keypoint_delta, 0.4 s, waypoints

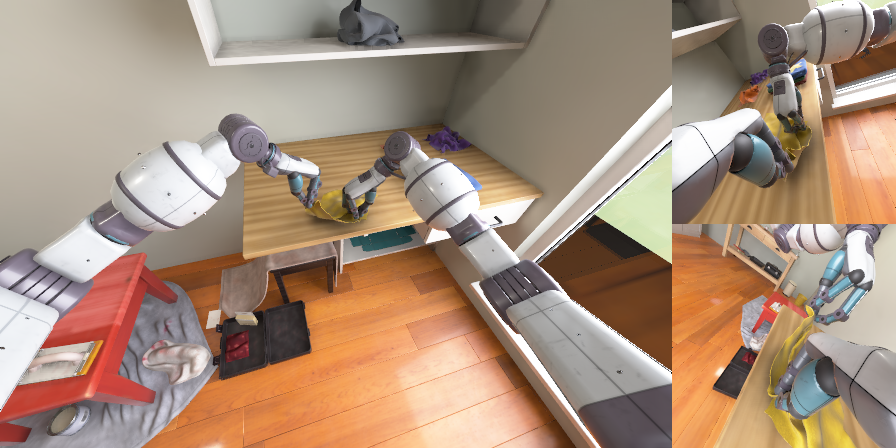R 70 529 561, -4 100 3, -99 -3 -16, 0, tips 20 43 154, 29 59 154, 5 58 153. L -85 435 510, 4 100 -4, -76 0 -65, 0, tips 14 -58 150, 29 -56 153, 6 -76 153. Base. Head 0 46. Camera 1351, 0 72 69, 100 0 0

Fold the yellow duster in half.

R498504500499500500499500500t505533487i499481491m502492495 L500501501t508492498i500505498m500501500 B500500500 E500500
